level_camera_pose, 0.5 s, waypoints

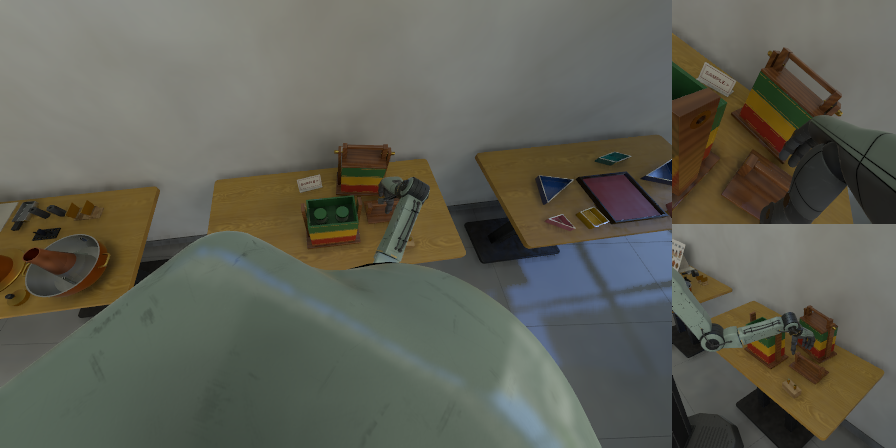R 210 811 536, -2 100 -1, -13 1 99, 69, tips 19 5 149, 27 93 150, 5 93 150, -16 93 145. Head 43 63. Camera 1728, 0 89 46, 100 0 0
R552703384498600499487501599069t500500500i500500500m500500500r500500500 E500500

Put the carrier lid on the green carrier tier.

R562717395500600500487500599054t501514500i500494499m500496499r500498500
